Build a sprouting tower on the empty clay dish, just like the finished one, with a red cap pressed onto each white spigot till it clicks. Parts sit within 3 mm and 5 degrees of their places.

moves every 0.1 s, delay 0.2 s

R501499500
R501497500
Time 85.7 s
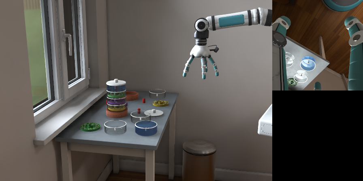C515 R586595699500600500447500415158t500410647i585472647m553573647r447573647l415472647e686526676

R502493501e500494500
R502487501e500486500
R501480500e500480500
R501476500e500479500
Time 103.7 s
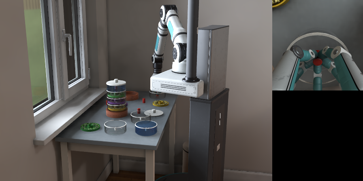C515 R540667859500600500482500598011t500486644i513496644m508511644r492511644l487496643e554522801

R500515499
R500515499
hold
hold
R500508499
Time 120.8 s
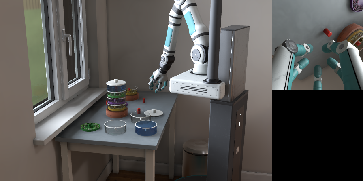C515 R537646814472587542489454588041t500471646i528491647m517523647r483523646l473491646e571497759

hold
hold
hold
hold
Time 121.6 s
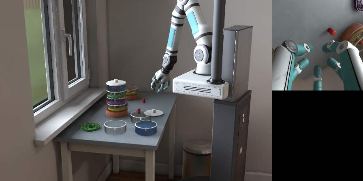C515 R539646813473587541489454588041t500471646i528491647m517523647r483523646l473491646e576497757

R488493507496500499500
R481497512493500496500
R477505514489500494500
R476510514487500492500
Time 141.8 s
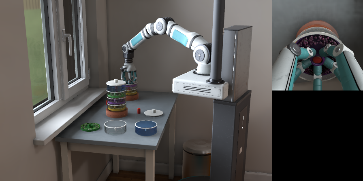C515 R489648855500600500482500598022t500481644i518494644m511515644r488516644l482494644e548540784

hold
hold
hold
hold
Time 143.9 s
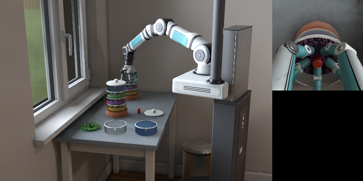C515 R489649854500600500482500598032t500476644i522493645m514519644r486520644l477492645e547540784

R497472496503501503500t500497502i503499502m502502502r499502502l497499502
R491478488507501507500t500496502i503499502m502503502r498502502
R485485481510501510500i503499501r499502501l498499501
R481490476512501512500
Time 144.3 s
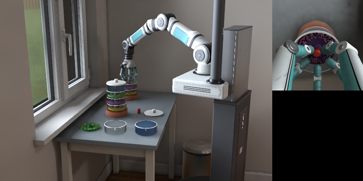C515 R487639854497600504483496598036t500474646i525492646m515521646r485521646l475492646e549534782

R478495474513501514500t500499500r499501500
R475498470512501515500
R472501466509501514500l499500500
R468506464505501511500
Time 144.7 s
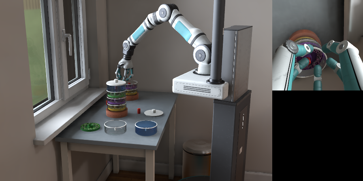C515 R478636843479595522487475596039t500472646i527491646m516522646r484523646l474491646e551520771

R466511464500501507500
R467517466494501499500
R470521470489501492500
R476525476488501488500
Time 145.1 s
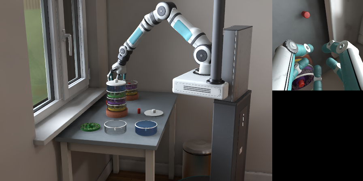C515 R463639828467591527492469595040t500472646i527491646m516522646r483523646l473491646e547517764

R482527483488501487500
R488528489489501486500
R492527493490501486500
R497523496492500489500
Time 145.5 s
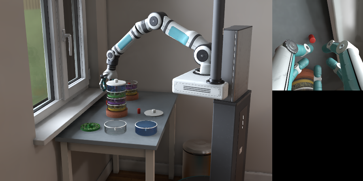C515 R453652818488599509490490599040t500472646i527491646m516522646r483523646l473491646e533536765

R500516498495500493500
R501507500498500497500
R501501500499500499500
hold
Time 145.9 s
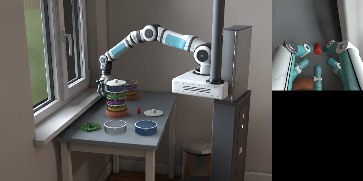C515 R452660817500600501490499599040t500472646i527491646m516522646r483523646l473491646e528549767

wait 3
R501499501
hold
R501499501
hold
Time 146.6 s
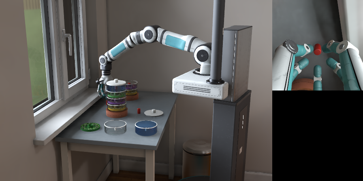C515 R452660817500600500490500599040t500472646i527491646m516522646r483523646l473491646e528550767

hold
R502506500t500501500i499501500m499499500r501499500l501500500
R502513500t500504500i496502500m497496500r503497500l504501500
R502517500t500508500i493503500m495493500r505494500l508502500
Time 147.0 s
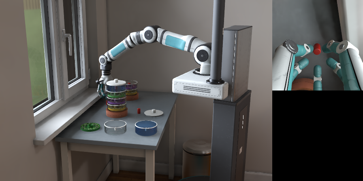C515 R452660817500600500490500599040t500472646i527491646m516522646r483523646l473491646e528551768

R502517500t500510500i490503500m494491500r506492500l510503500
R501513500t500511500i489503500m494491500r507491500l511504500
R501508500t500504498i494502497m496495497r503495497l506502497
R501503500t500514492i480507488m487483487r512483488l520507488
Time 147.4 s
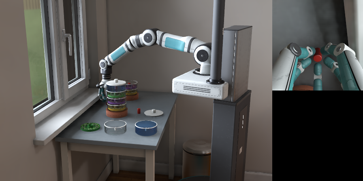C515 R452668817500600500490500599024t500480646i520494647m511516647r488517647l480493647e527555768

Rt500499500i499500500m500499500r499500500l500500501
Rt500504499i494502498m496494497r504495498l507503497
Rt500515491i479507486m486481485r513482486l522507485
R502498499t500527480i465511469m478470468r522470469l536512468
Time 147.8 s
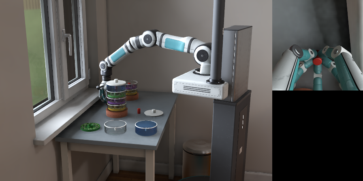C515 R452670817500600500490500599015t500484645i515495645m509512646r491513645l485495646e527557768

R501488499t500528478i464512465m476468464r522469466l538512464
R500474499i465512467m477469465l537512466
R498460495i465512467l537511465
R496452489m477469465
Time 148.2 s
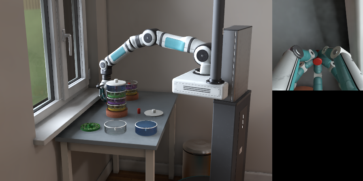C515 R452666817500600500490500599011t500486644i513496644m508511645r492512644l486496645e527555768

R492451481
R489454474
R486460468
R484467462
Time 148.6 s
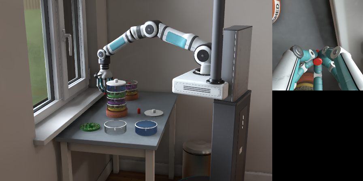C515 R449647811500600500490500599011t500486644i513496644m508511645r492512644l487496645e529542764

R485474456
R486479453
R488484451
R490490449
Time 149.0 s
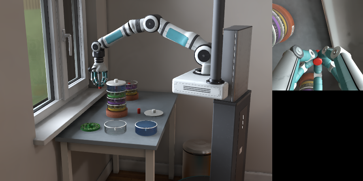C515 R442634793500600500490500599011t500486644i513496644m508511645r492512644l487496645e529534755

R493494448
R496497448
R500501447
R504504447
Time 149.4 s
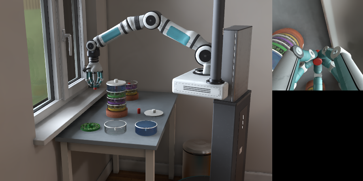C515 R437630771500600500490500599011t500486644i513496644m508511645r492512644l487496645e528528744

R508506448
R511507449
R515510450
R518511451
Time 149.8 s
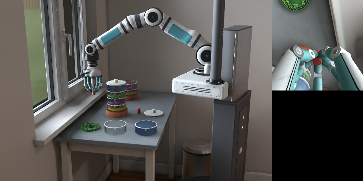C515 R439632748500600501490499599011t500486644i513496644m508511645r492512644l487496645e528523734

R522513453
R525514455
R527515457
R529515458
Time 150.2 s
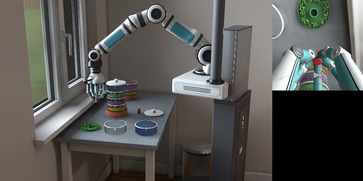C515 R447638726500600501490499599011t500486644i513496644m508511645r492512644l487496645e531519724

R532516460
R533517461
R534518463
R534518467
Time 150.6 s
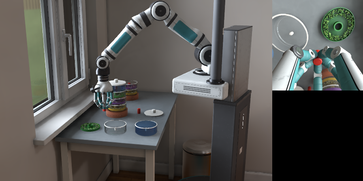C515 R459646708500600501490499599011t500486644i513496644m508511645r492512644l487496645e534515716

R528517475
R520513483
R511507492
Rm476469465r521469467
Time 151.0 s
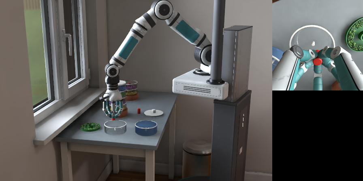C515 R471654695500600501490499599011t500486644i513496644m508511645r492512644l487496645e537513709

hold
hold
R501509500
R501520500
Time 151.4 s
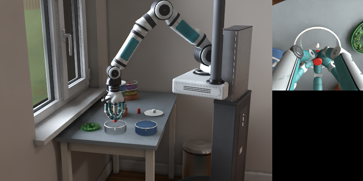C515 R473655694500600500490500599011t500486644i513496644m508511645r492512644l486496645e537513707

R501521501
R501516501
R501513500
R501512500
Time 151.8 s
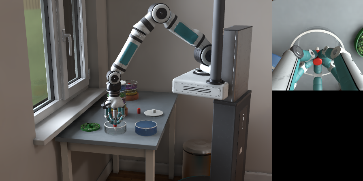C515 R473662694500600500490500599011t500486644i513496644m508511645r492512644l486496645e533517707

R501511500
R501510501
R501511501
R501514501t500527479i464511466m477468464r522469466
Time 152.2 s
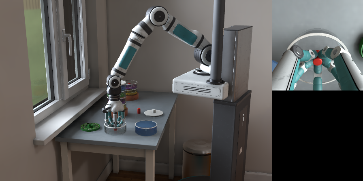C515 R473667694500600500490500599011t500486644i513496644m508511645r492512644l487496644e530521706

R501514501
hold
hold
R502503501
R503490502
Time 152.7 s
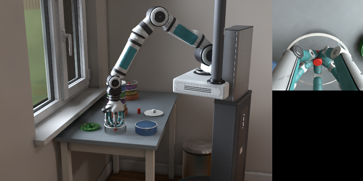C515 R473668694500600500490500599011t500486644i512496644m508511644r492511644l487496644e530522706

R510474509
R518460518
R527462527
R531469532
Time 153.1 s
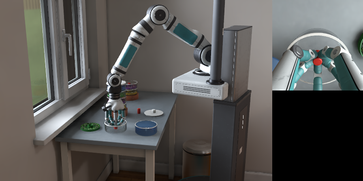C515 R474663695500600500490500599011t500486644i513496644m508511644r492512644l487496644e533517707

R532476536
R532479538
R532482540
R531483541
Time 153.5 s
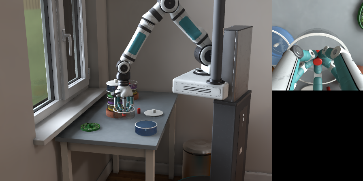C515 R487649708500600500490500599011t500486644i513496644m508511644r492512644l487496644e546504715

R529485543
R527486544
R525487545
R523487547
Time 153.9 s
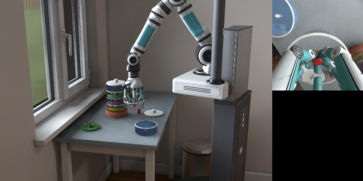C515 R500642726500600500490500599011t500486644i513496644m508511644r492512644l487496644e558496723

R521488549
R519489550
R516490550
R512490551
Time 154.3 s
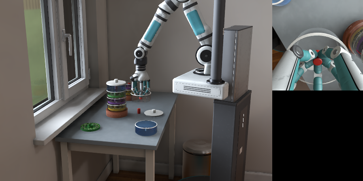C515 R510637746500600499490501599011t500486644i513496644m508511644r492512644l487496644e568492730

R509490553
R507491554
R503492554
R499493553
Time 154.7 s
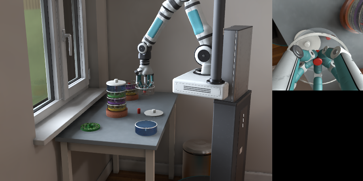C515 R516633768500600499490501599011t500486644i513496644m508511644r492512644l487496644e572491737

R496494553
R494494553
R491495552
R489496551
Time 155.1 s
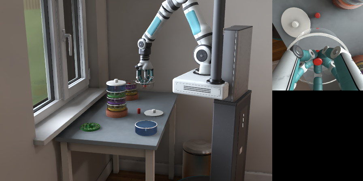C515 R516630791500600499490501599011t500486644i513496644m508511644r492512644l487496644e570494746

R486496551
R484496550
R482498549
R479499548
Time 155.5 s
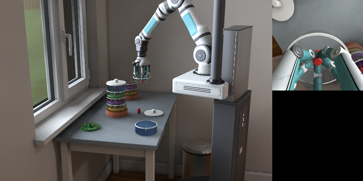C515 R511629813500600499490501599011t500486644i513496644m508511644r492512644l487496644e565501757

R477500547
R476501545
R475503544
R475505542
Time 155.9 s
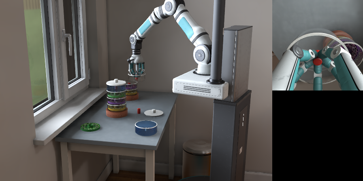C515 R501628835500600499490501599011t500486644i513496644m508511644r492512644l487496644e558512769

R479508532
R486509521
R493505509
hold
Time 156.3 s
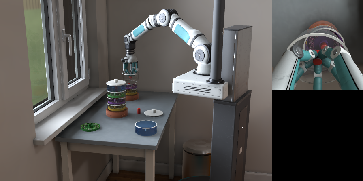C515 R491631852501600499490501599011t500486644i513496644m508511644r492512644l487496644e551529780

hold
R501498500
Ri465512466m476469465r521469467
R500503500
